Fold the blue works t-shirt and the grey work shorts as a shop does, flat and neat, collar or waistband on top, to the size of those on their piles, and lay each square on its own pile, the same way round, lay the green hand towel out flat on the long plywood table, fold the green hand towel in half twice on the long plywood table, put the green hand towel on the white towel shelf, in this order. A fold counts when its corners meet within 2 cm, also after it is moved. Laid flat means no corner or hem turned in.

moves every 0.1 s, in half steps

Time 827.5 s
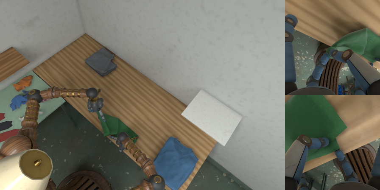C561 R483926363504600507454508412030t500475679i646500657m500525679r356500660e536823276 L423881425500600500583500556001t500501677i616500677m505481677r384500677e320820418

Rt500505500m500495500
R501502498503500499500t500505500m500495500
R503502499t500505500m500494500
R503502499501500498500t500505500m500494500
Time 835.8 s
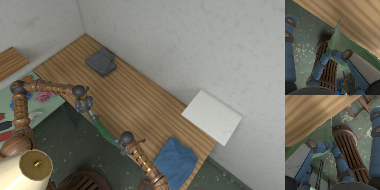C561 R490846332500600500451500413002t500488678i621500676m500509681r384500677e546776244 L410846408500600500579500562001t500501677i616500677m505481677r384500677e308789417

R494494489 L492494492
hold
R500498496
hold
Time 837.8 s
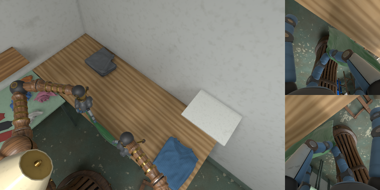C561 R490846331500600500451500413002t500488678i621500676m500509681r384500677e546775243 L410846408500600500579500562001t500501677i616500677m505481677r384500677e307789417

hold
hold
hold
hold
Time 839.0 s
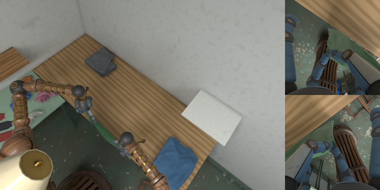C561 R490846331500600500451500413002t500488678i621500676m500509681r384500677e546775243 L410846408500600500579500562001t500501677i616500677m505481677r384500677e307789417

hold
hold
hold
hold
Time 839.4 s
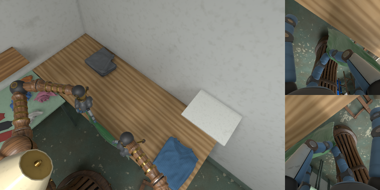C561 R490846331500600500451500413002t500488678i621500676m500509681r384500677e546775243 L410846408500600500579500562001t500501677i616500677m505481677r384500677e307789417

hold
hold
hold
hold
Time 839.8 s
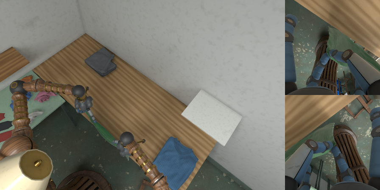C561 R490846331500600500451500413002t500488678i621500676m500509681r384500677e546775243 L410846408500600500579500562001t500501677i616500677m505481677r384500677e307789417

hold
hold
hold
hold
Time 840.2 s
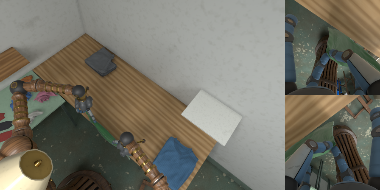C561 R490846331500600500451500413002t500488678i621500676m500509681r384500677e546775243 L410846408500600500579500562001t500501677i616500677m505481677r384500677e307789417

hold
hold
hold
hold
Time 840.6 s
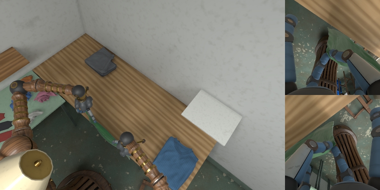C561 R490846331500600500451500413002t500488678i621500676m500509681r384500677e546775243 L410846408500600500579500562001t500501677i616500677m505481677r384500677e307789417

hold
hold
hold
hold
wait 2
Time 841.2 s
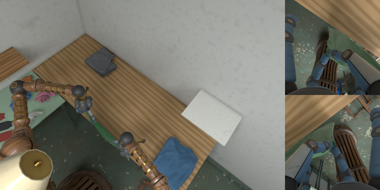C561 R490846331500600500451500413002t500488678i621500676m500509681r384500677e546775243 L410846408500600500579500562001t500501677i616500677m505481677r384500677e307789417

R499502497 L497502497
R499506497 L496506494
R500514496 L494514493
R502522496 L491522490500498500500
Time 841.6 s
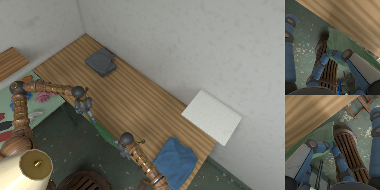C561 R490848331500600500450500413002t500488678i621500676m500509681r384500677e546776243 L409849407499600500578500562001t500501677i616500677m505481677r384500677e306790417

R502530496 L490532489500496500500
R502536496 L490538489
R505538498 L492542492500498500500e496534500
R506538501 L495540496500496500500
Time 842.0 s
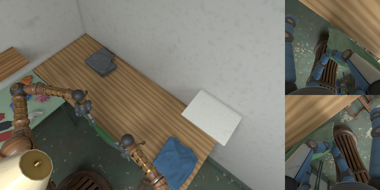C561 R491857331500600500451500413002t500488678i621500676m500509681r384500677e546781243 L407858405499600500577501564000t500501677i616500677m505481677r384500677e304795416

R511540505497500501500 L500540500499498502500
R512540507 L506540507498500504500
R514538513497500503500 L512538512496500505500
R518536514495500502500 L515536515
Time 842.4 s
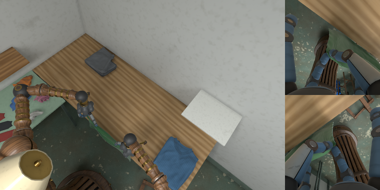C561 R494866334498600496451496413002t500488678i621500676m500509681r384500677e547786245 L409867408497600497576505564000t500501677i616500677m505481677r384500677e307800417

R519534517495500502500 L520534520498500504500
R521532518497500503500 L521532522498500504500
R523530521497500501500 L522528525498500504500
R523526523497500501500 L524526526498500504500
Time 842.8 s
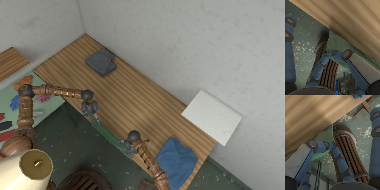C561 R499873339496600493451492413002t500488678i621500676m500509681r384500677e547790250 L414874413493600495576508564000t500501677i616500677m505481677r384500677e313803419

R524522526e497524521 L526522526
R526520525497500501500e498524523 L526520525499500502500
R526516526497500501500 L526516526497500503500e536512507
R527516527497500501500 L527514527
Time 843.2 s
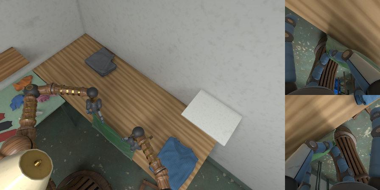C561 R505878345495599490451489414002t500488678i621500676m500509681r384500677e546794255 L419879420491599492576512564001t500501677i616500677m505481677r384500677e320806421

R527518527 L527518527499500502500
R528512530499500502500 L529512528499500502500
R528512530497500501500 L529512528499500502500
R528514530 L529512528499500502500
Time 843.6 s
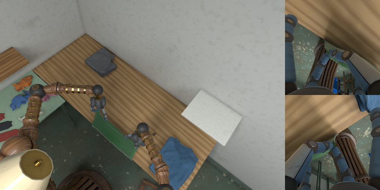C561 R511881353493599488451486414002t500488678i621500676m500509681r384500677e544797261 L426883427489599491576514564001t500501677i616500677m505481677r384500677e328807422

R528514530500500500500 L527514527
R527514527499500502500 L527514527501500503500
R527514527 L527514527
R527516527 L527516527500500500500
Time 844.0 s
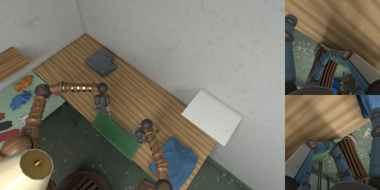C561 R517885360492599487451484414002t500488678i621500676m500509681r384500677e543799267 L432886434488599490576516563001t500501677i616500677m505481677r384500677e337808423

R527516527498500499500 L527516527
R527516527 L527516527500500500500
R525516528 L525516528
R526516526500500500500 L526516526501500503500
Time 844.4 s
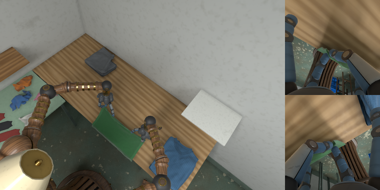C561 R523889367491599485451483414002t500488678i621500676m500509681r384500677e540802273 L438891441487599489575517563001t500501677i616500677m505481677r384500677e345810423

R522514520 L521512522
R518512514 L517508516
R511506509 L511504509
R505502504 L507502503
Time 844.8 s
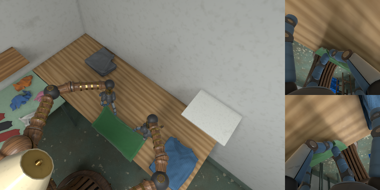C561 R527892370491598485451482414002t500488678i621500676m500509681r384500677e538804277 L441893445486598489575518563001t500501677i616500677m505481677r384500677e351811423

R502500501 L502500501
hold
hold
hold
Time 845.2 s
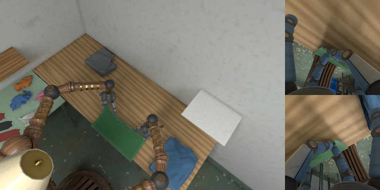C561 R527892371491599485451483414002t500488678i621500676m500509681r384500677e538804278 L442893445486598489575517563001t500501677i616500677m505481677r384500677e351811423

hold
hold
hold
hold
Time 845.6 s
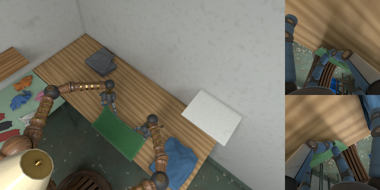C561 R527892371492599485451483414002t500488678i621500676m500509681r384500677e538804278 L442893445486598489575517563001t500501677i616500677m505481677r384500677e351811423

hold
hold
hold
hold
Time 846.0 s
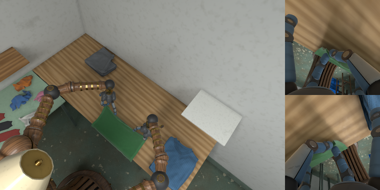C561 R527892371492599485451483414002t500488678i621500676m500509681r384500677e538804278 L442893445486598489575517563001t500501677i616500677m505481677r384500677e351811423

hold
hold
hold
hold
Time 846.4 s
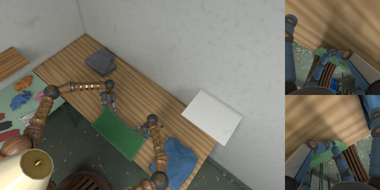C561 R527892371492599485451483414002t500488678i621500676m500509681r384500677e538804278 L442893445486598489575517563001t500501677i616500677m505481677r384500677e351811423

R503500499 L502500501
R505502502 L505502504
R508504508497500501500 L508506506499500502500
R512508512 L512508512
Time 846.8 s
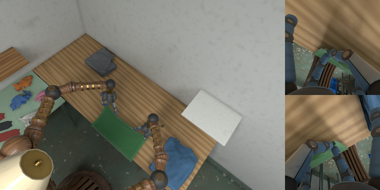C561 R528893372491598484452482414002t500488678i621500676m500509681r384500677e537804279 L443894446486598489575518563001t500501677i616500677m505481677r384500677e353811423

R518514519 L518512519
R523518521500500500500 L523516523499500502500
R524518524499500502500 L524518524
R525518522 L522518525499500502500
